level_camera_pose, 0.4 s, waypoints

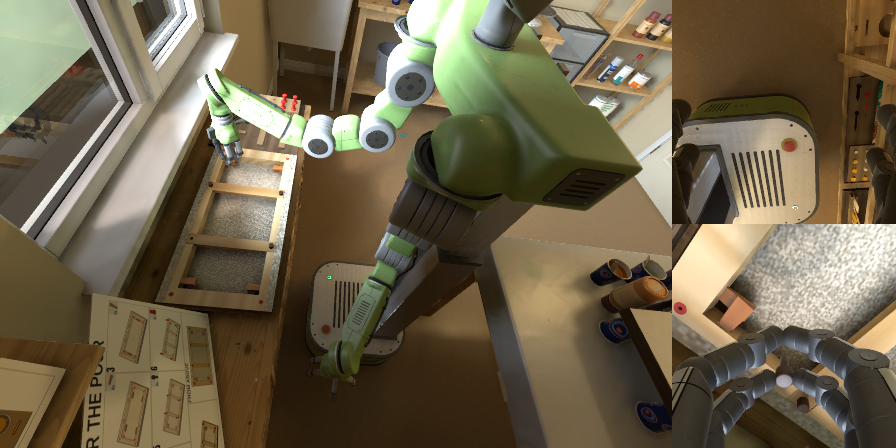R -251 757 761, 0 100 0, 68 0 -74, 0, tips 19 -7 146, 18 6 146, -18 13 147, -18 -14 146. L 138 1064 154, 0 100 0, -99 0 16, 126, tips 18 74 147, 18 -74 147, -18 -74 147, -18 74 147. Base. Camera 1636, 12 82 56, 99 -14 0
R437689440500600500568500426000t500500500i500500500m500500500r500500500 L535766288500600500401500516126t500500500i500500500m500500500r500500500 B500500500

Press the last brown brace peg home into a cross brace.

R429689403500600500568500426000t500502499i500497498m500494498r500505498
